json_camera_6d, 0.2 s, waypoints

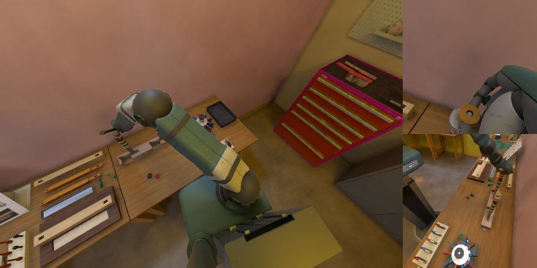R -495 3 811, -41 65 63, -46 -75 48, 13, tips 17 27 107, 18 65 108, 7 45 63. Base. Camera 978, 0 -54 -84
{"arm": {"position": [-0.495, 0.003, 0.811], "rotation": [-0.785, 0.093, -0.612, -0.460, -0.750, 0.476], "gripper": 0.013, "thumb": [0.017, 0.027, 0.107], "index": [0.018, 0.065, 0.108], "middle": [0.007, 0.045, 0.063]}, "base": [0.000, 0.000, 0.000]}

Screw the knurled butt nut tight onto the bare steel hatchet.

{"arm": {"position": [-0.495, 0.004, 0.811], "rotation": [-0.785, 0.096, -0.612, -0.462, -0.748, 0.476], "gripper": 0.000, "thumb": [0.017, 0.029, 0.105], "index": [0.019, 0.060, 0.106], "middle": [0.007, 0.045, 0.064]}, "base": [0.000, 0.000, -0.001]}
